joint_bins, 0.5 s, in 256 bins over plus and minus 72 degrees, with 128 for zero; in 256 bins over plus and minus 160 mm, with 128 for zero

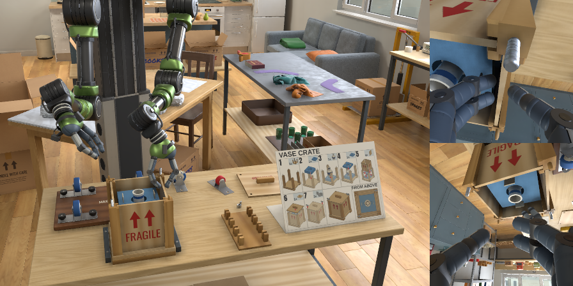R joints 36 4 119 29 -72 -160, 540 -386 354, 45 46 -77, -78 62 -10, 27, tips 0 -22 145, 12 21 147, -12 21 146. L joints -45 35 57 -40 -88 -55, 604 -186 210, 36 -24 -90, 34 93 -11, 14, tips 0 16 146, 12 -15 147, -12 -15 146. Torso joints 830. Base. Camera 1796 -828 952, -74 54 -40, 58 82 2

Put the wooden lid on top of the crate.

128 128 128 128 128 128 54 128 128 128 128 128 128 128 128 128 128 128 135 128 123 123 28 128 128 128 128 128 128 128 128 128 128 128 128 128
